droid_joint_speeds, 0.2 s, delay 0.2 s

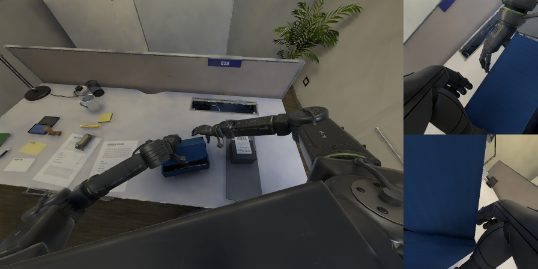R joints 62 41 -108 82 -8 3 76, 520 -106 807, 15 24 -96, 55 79 28, 81, tips 13 -11 103, 18 89 104, 4 90 106, -11 90 102, -24 88 86. L joints 35 32 -67 125 14 -80 54, 417 26 923, 5 -2 -100, -93 37 -5, 70, tips 13 2 104, 18 -80 106, 3 -80 105, -10 -81 102, -23 -81 89. Torso joints 800. Base. Camera 123 -17 1458, 54 -13 -83, -23 -97 0

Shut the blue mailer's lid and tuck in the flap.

[-0.01, 0.01, 0.00, 0.03, 0.00, -0.02, -0.01, 0.00, 0.000, 0.000, 0.000, 0.000, 0.000, 0.000, 0.000, 0.000, 0.000, 0.000, 0.000, 0.000, 0.000, 0.000, 0.000, 0.00, 0.00, 0.00, 0.00, 0.00, 0.00, 0.00, 0.15, 0.000, 0.000, 0.000, 0.000, 0.000, 0.000, 0.000, 0.000, 0.000, 0.000, 0.000, 0.000, 0.000, 0.000, 0.000, 0.000, 0.000, 0.000, 0.00]
